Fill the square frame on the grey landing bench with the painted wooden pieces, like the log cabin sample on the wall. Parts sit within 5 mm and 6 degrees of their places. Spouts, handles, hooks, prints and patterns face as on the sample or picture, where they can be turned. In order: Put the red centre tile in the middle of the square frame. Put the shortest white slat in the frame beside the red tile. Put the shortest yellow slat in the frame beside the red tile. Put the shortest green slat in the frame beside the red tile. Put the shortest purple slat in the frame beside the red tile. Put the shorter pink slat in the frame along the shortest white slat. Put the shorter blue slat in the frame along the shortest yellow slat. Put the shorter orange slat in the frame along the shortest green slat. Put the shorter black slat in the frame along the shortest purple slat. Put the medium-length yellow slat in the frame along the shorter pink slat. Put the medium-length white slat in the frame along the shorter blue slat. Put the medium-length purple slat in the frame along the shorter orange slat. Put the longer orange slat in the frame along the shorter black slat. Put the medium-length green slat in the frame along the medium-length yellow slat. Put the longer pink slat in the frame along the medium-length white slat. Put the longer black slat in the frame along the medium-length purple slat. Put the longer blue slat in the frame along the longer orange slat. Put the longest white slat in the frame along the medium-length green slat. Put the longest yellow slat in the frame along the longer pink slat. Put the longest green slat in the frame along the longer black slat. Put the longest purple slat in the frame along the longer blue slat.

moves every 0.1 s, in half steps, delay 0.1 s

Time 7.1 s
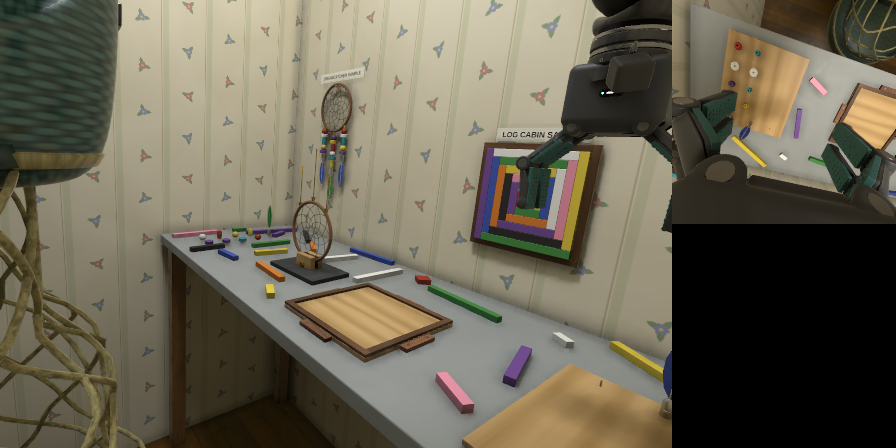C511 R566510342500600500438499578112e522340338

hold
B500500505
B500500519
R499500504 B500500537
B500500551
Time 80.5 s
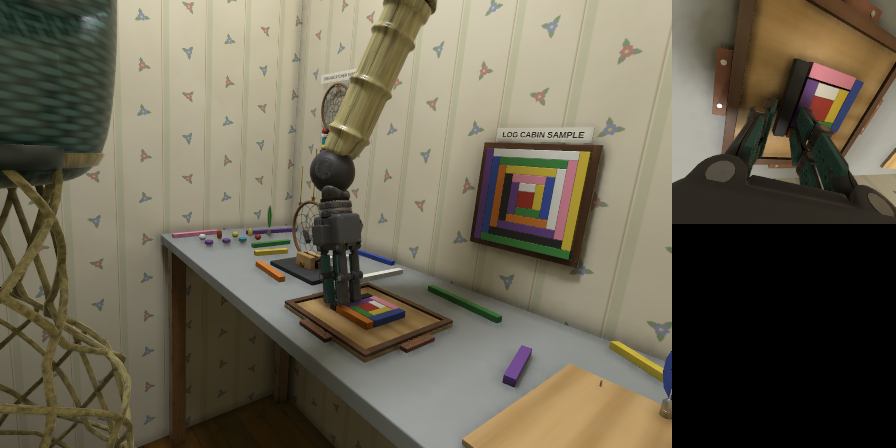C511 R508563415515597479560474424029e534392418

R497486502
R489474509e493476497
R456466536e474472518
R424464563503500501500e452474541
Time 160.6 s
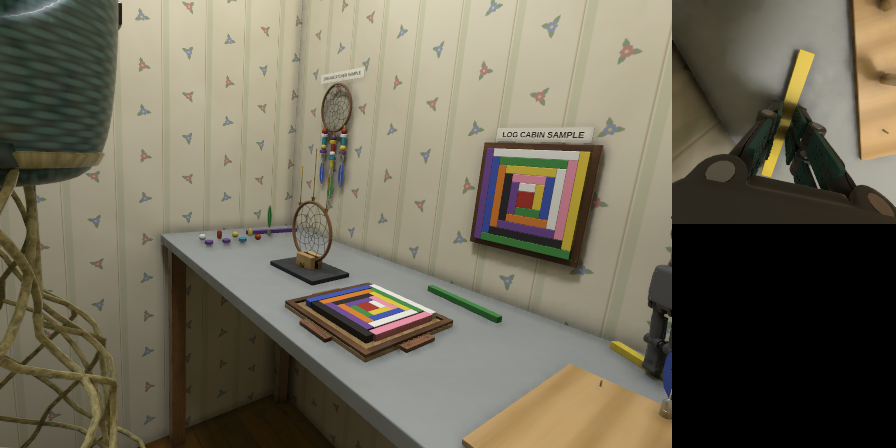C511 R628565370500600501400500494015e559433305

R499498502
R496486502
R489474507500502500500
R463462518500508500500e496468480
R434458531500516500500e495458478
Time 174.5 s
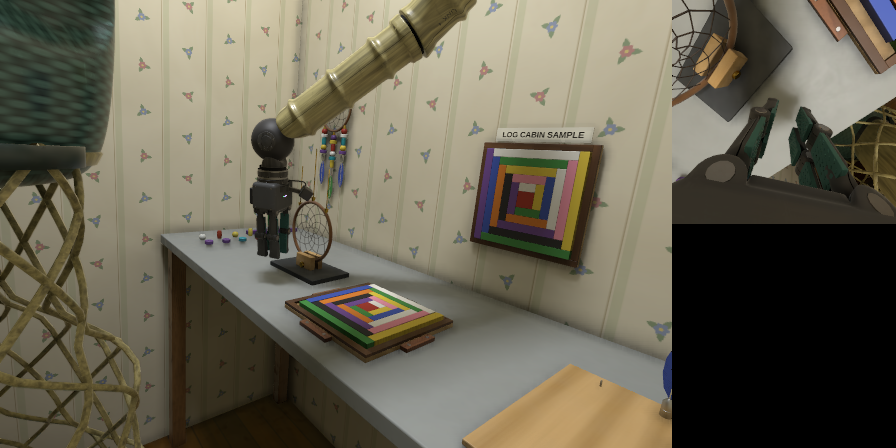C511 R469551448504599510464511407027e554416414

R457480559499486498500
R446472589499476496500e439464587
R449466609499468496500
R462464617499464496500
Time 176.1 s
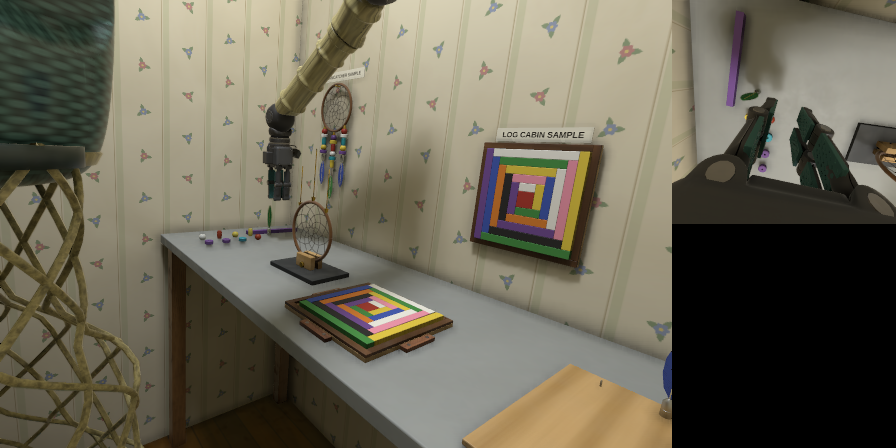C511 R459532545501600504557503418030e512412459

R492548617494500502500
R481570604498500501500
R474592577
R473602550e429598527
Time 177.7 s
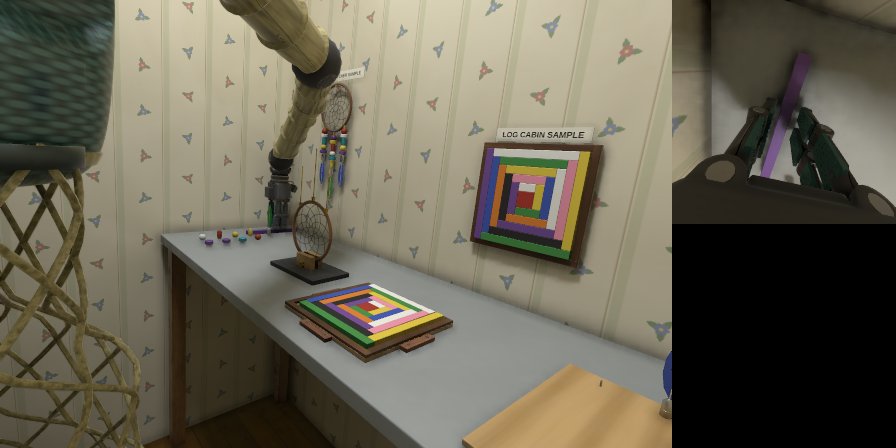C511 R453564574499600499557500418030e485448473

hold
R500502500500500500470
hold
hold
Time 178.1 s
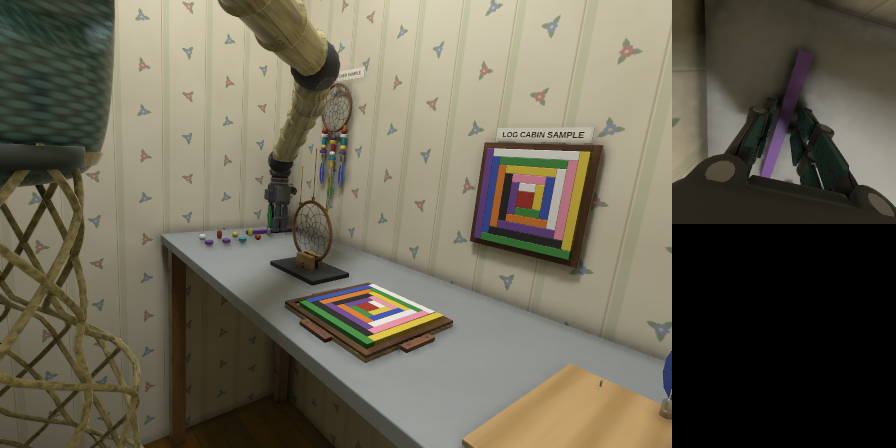C511 R454565574499600499557500418023e484449473

hold
R500496500
R500480500
R500458500
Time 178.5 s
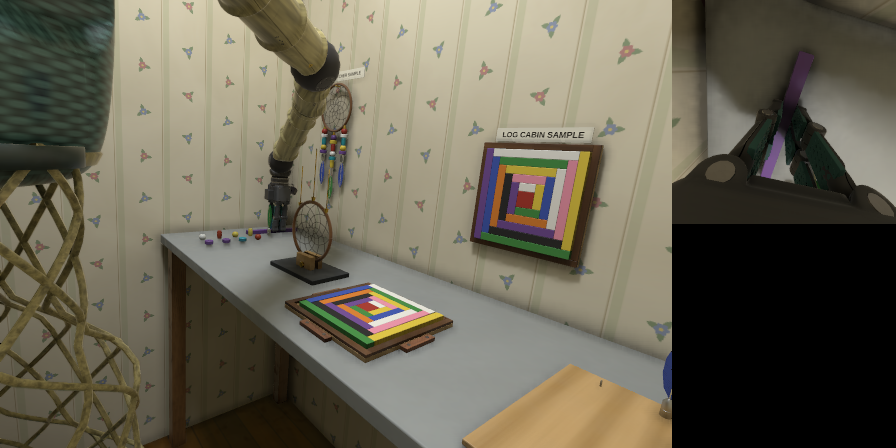C511 R453563574499600500557500418015e485447473

R500424500e526448495
R499394496e535430492
R493382473
R485390446
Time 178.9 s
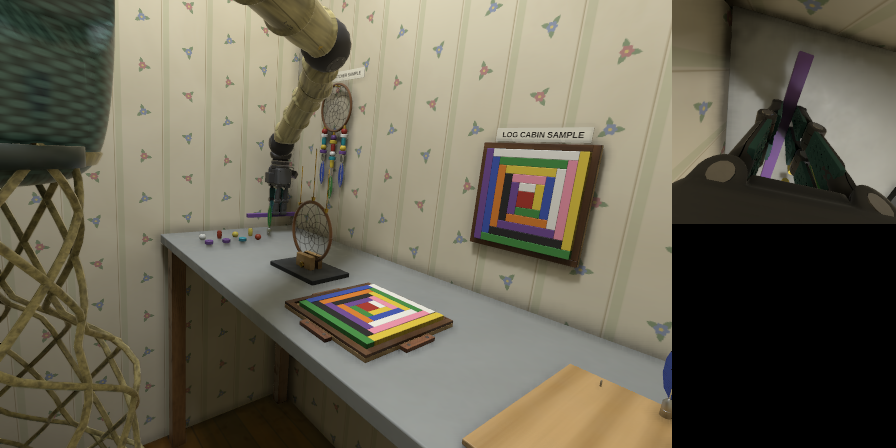C511 R453543572499600500557500418015e492432471

R481414414
R478438389e568414457
R482464375e567432454
R485478370496500499500e555436456
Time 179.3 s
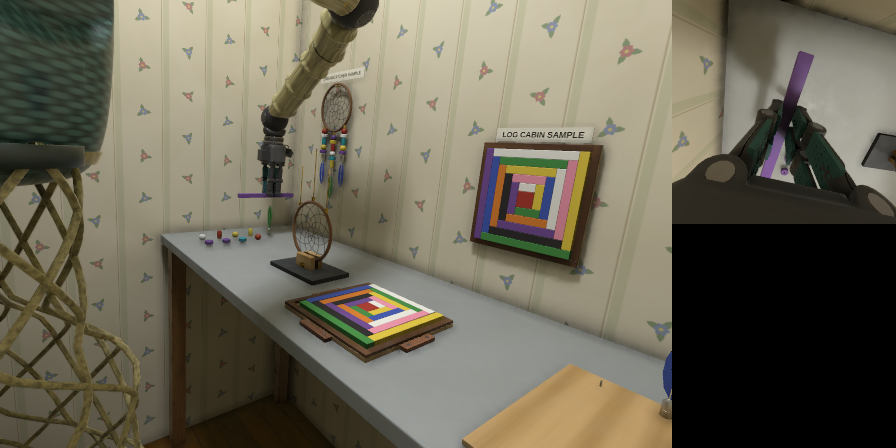C511 R449529550500600501557501418015e506412463

R488488367492500496500e540442463
R490496366487500494500e529452469
R494504367487500492500e522460473
R500508367487500492500e517466477
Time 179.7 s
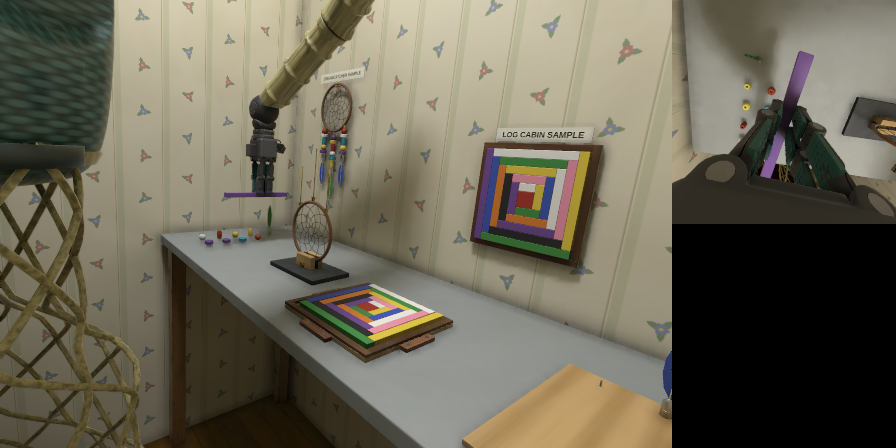C511 R447528522504600495557494418015e513400455

R505510367487500494500e522468473
R509514366490500495500e524476473
R515520366e531482468
R522522369e538486463
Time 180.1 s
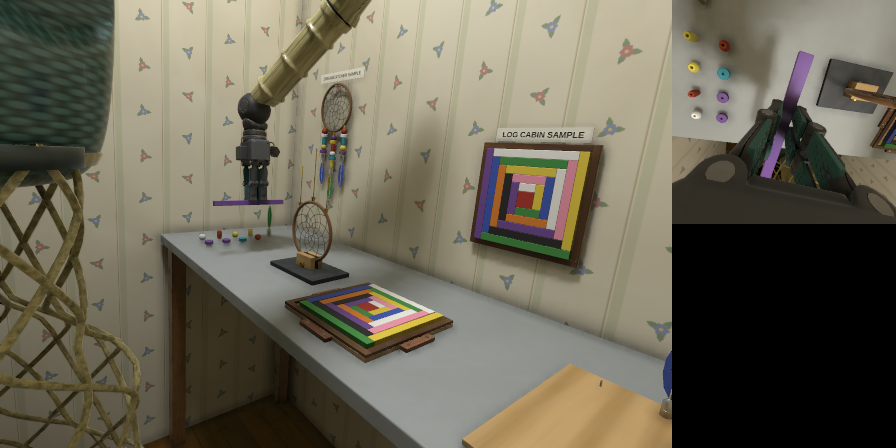C511 R449531493508599490557487419015e519394449

R528526374e540494463
R533528374497498499500e545500459
R542530377497496499500e548506456
R550532383498496501500e553510450
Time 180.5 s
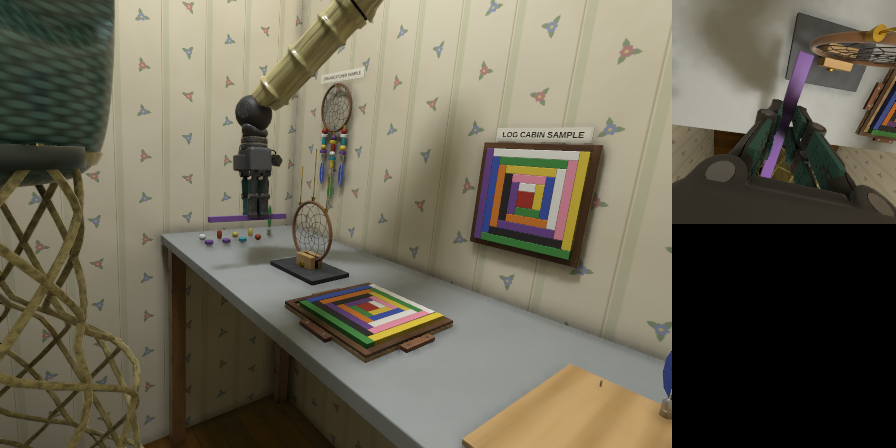C511 R456537466508599490558487420015e529393440

R563534389e556512442
R572538397498498501500e562520434
R582540406497496499500e564524427
R591542415497496499500e565522418
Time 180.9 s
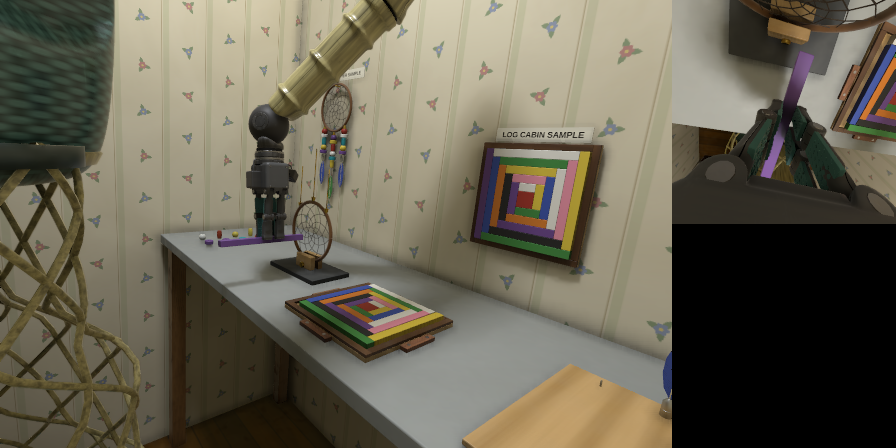C511 R472545444508599489560487421015e542397425

R602542433e561514413
R609540448500496500500e552510412
R612540463e542506420
R607536480e531504436
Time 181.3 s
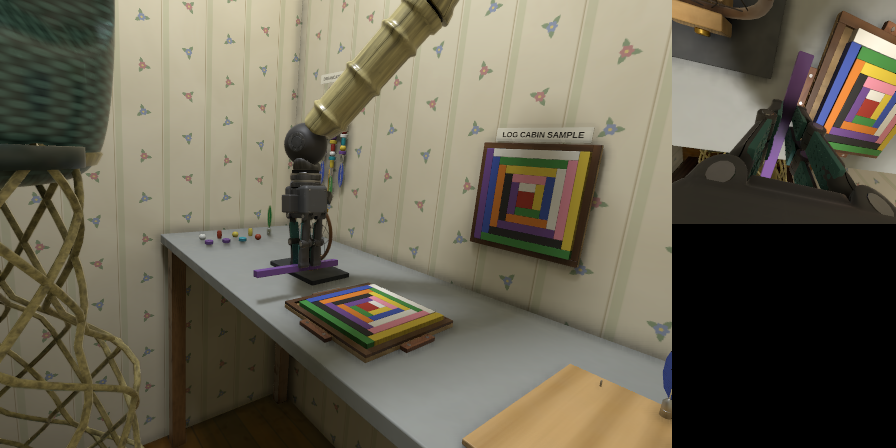C511 R495554432507599489562487422015e554400406

R583526495e518504460
R554516503
R525508504
R507500502499500498500
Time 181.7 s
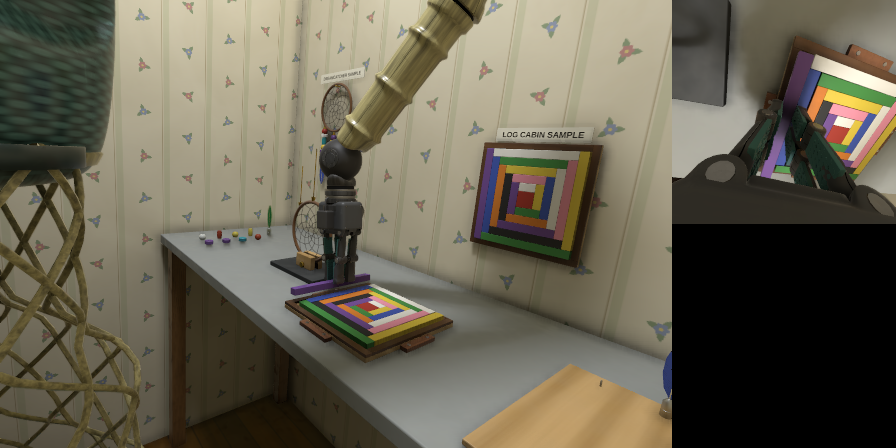C511 R508559431507599489562487423015e557400400

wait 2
R498500501
hold
R497500503
R496500506
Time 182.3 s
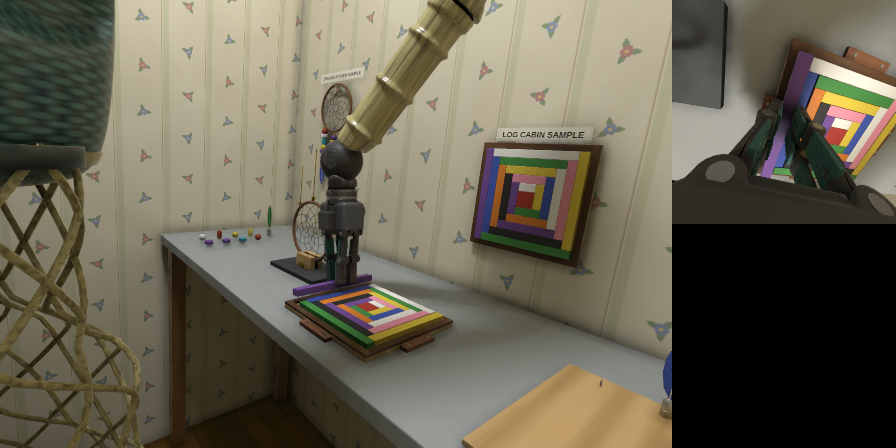C511 R508559431508599489562486423015e557400401

hold
hold
hold
R503508497
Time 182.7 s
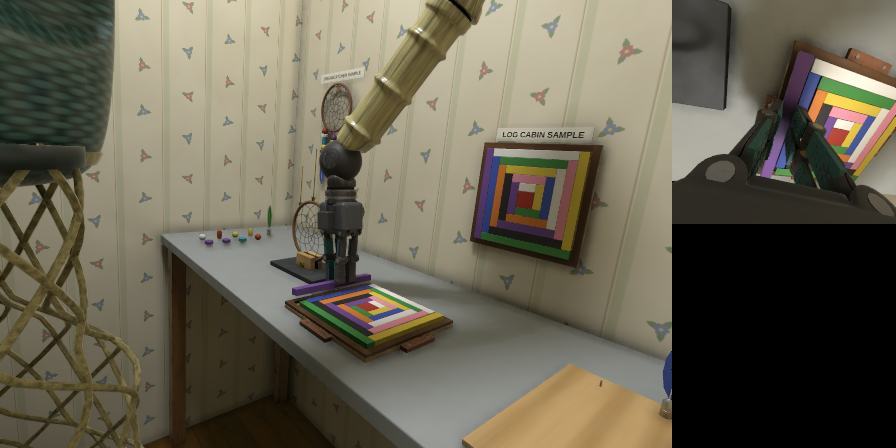C511 R507559432508599489562486423015e557400401

R505514496
R505512496
R504506494
R504500492
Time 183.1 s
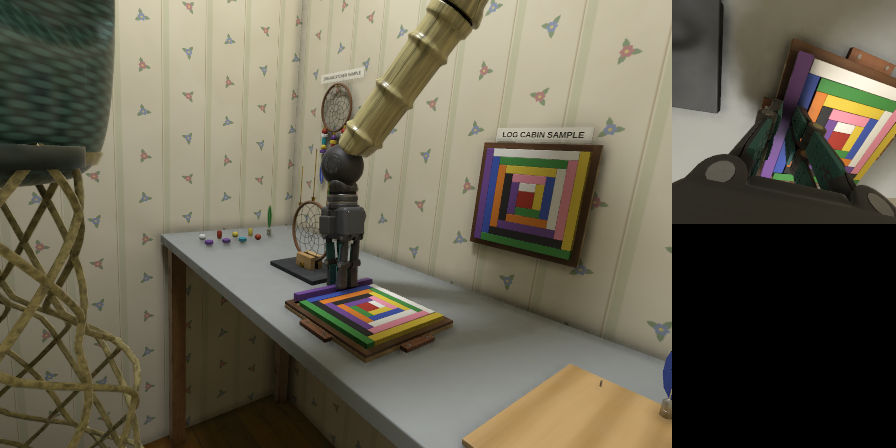C511 R509561431508599489562486423015e557402401

R504500492
R501500497496500495500
R496502501494500489500e488506532
R494502500492500488500
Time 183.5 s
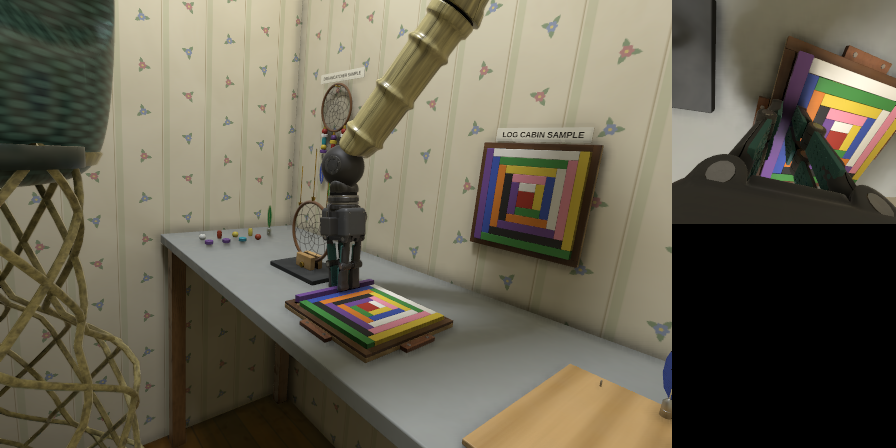C511 R509561430511598487561483423015e556402404

R495502498493500492500
R497502499492500494500
R498502501490500497500
R499502503
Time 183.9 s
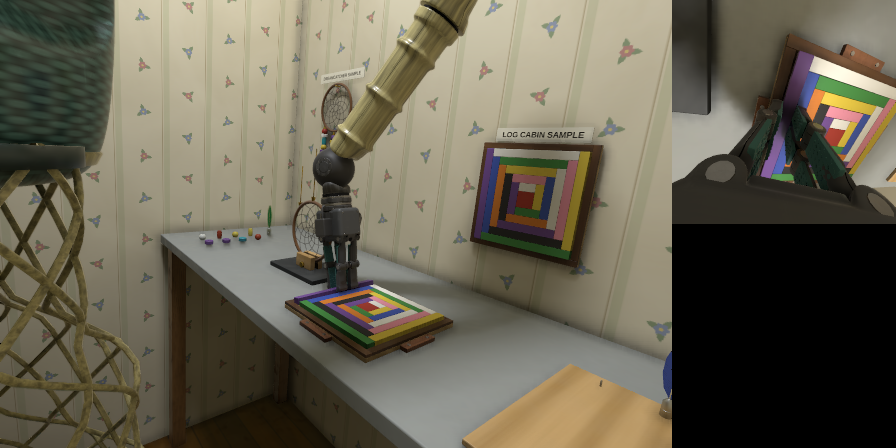C511 R508562430516597481560475424015e553403411

R501502502496500501511
hold
hold
hold
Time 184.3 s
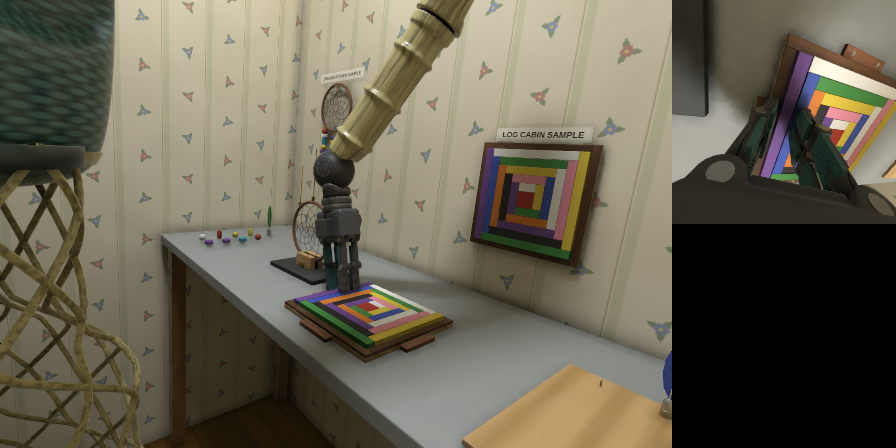C511 R509562430515597479560474425027e552403412

R497496503
R499484503
R501468504503500501540e504474480
R513442514506500504540e513454447
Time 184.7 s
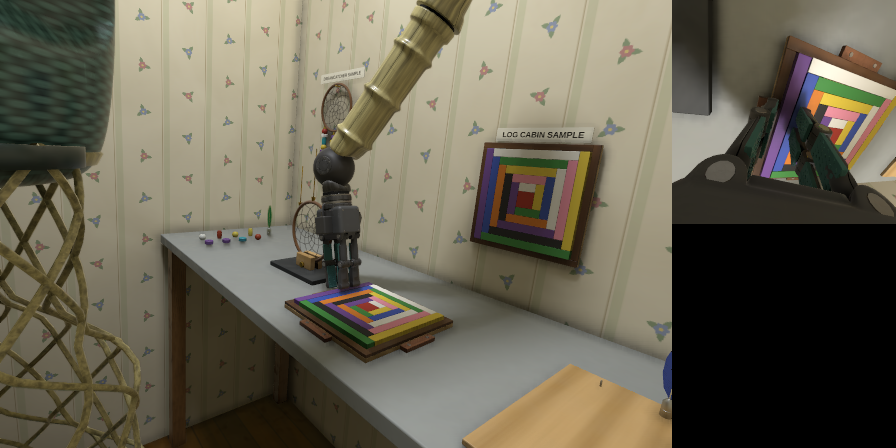C511 R509559431515597480560475424030e552400410

R526424527511500509540e520438417
R543426544515500514500e522444404
R557440561518500515500e522462405
R566462568517500513500e523486420
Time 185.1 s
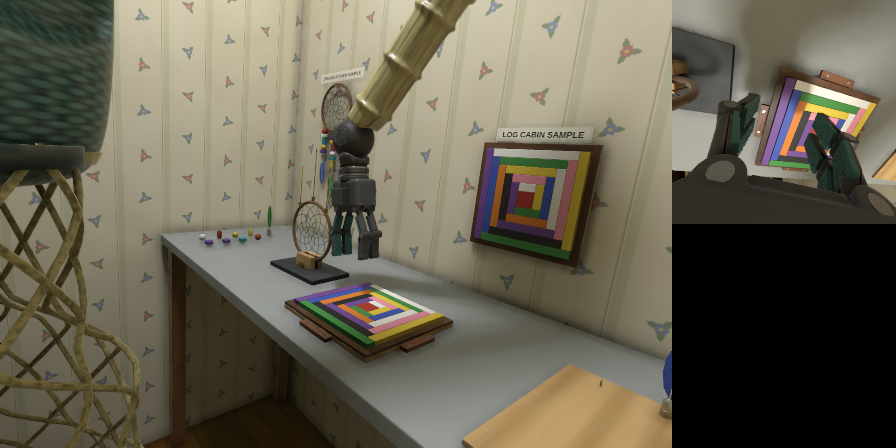C511 R517544440506599491562489423070e557389391

R567482566517500511500
R549502549511500509500
R529512528508500504500
R511510513
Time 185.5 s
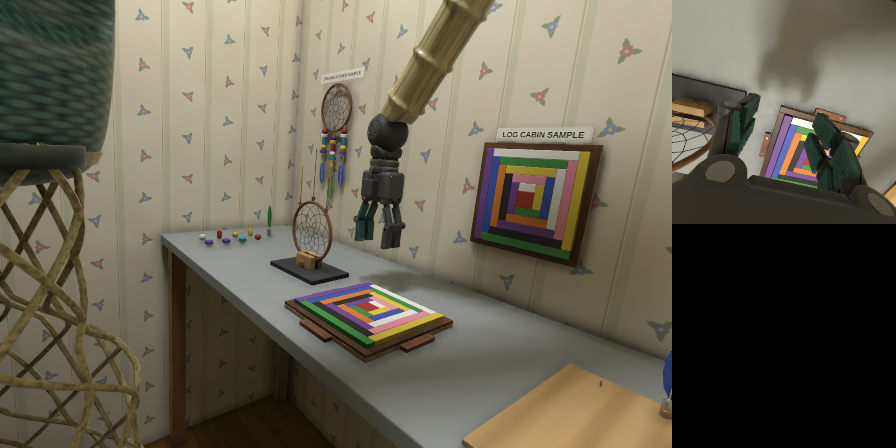C511 R528543451500600499563500422070e560391384

hold
hold
hold
hold
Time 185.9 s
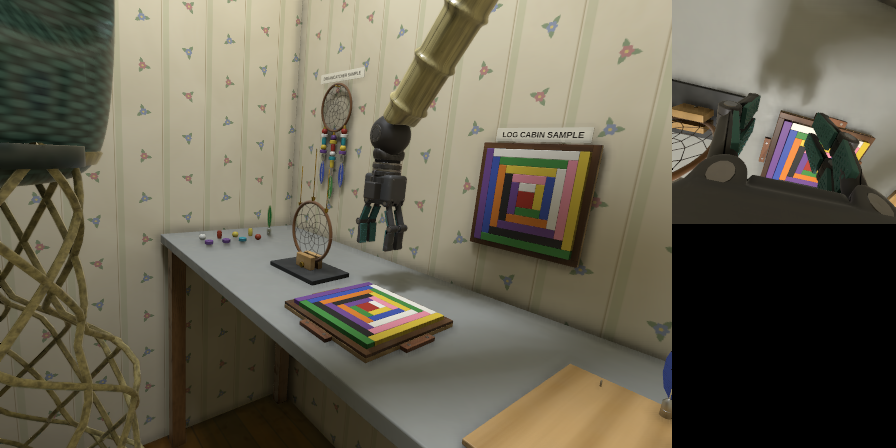C511 R528543451500600500563500422070e560391384

hold
hold
hold
hold
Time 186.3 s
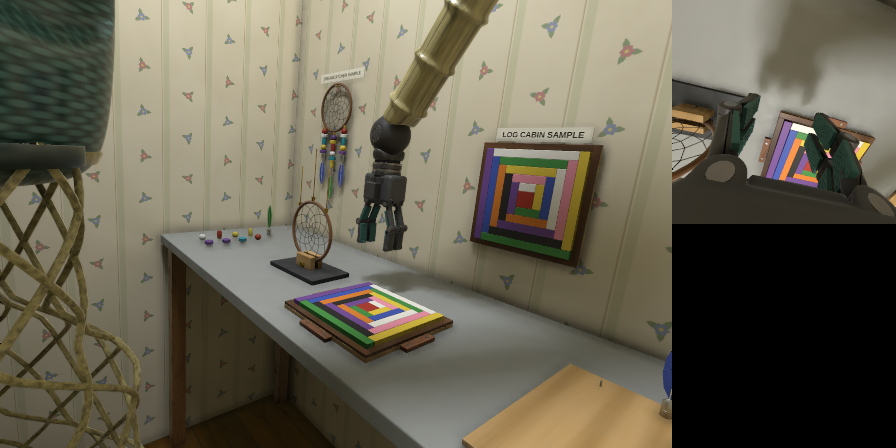C511 R528544451500600500563500422070e560391384

hold
hold
hold
hold
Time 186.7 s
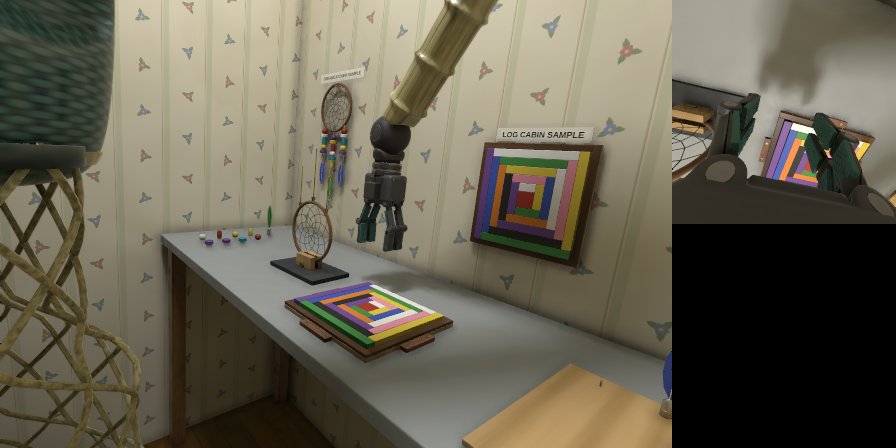C511 R528544451500600500563500422070e560391384

done
